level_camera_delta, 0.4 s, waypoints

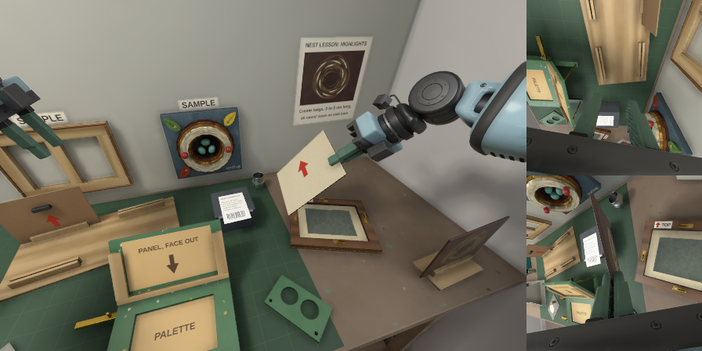R 167 263 423, -60 75 28, 80 52 31, 3. L -441 209 392, 26 96 12, -13 -9 99, 34. Base. Camera 523, 0 59 81, 100 0 0

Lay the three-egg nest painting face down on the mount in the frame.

R547563519462528496498 L406560527486477528500 B500500500
